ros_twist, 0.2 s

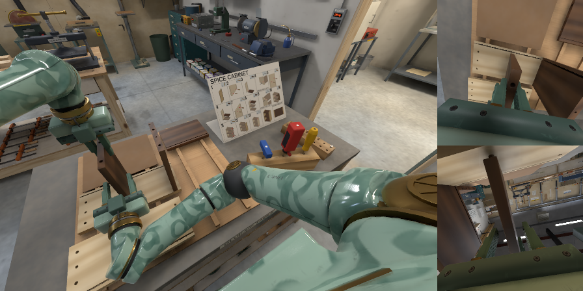R 488 75 1017, 100 -1 -1, 1 100 0, 50. L 545 74 1091, 0 0 -100, -4 -100 0, 16. Base. Head -30 45. Camera 117 -41 1429, 61 -35 -71, -50 -87 0

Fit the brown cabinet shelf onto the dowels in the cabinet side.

right_twist: {linear: {x: -0.010, y: 0.002, z: 0.009}, angular: {x: 0.00, y: -0.01, z: -0.02}}
right_gripper: {position: 0.050}
left_twist: {linear: {x: 0.001, y: 0.000, z: 0.069}, angular: {x: 0.01, y: 0.02, z: -0.01}}
left_gripper: {position: 0.000}
cmd_vel: {linear: {x: 0.000, y: 0.000}, angular: {z: 0.00}}
head: {pan: 0.00, tilt: 0.00}
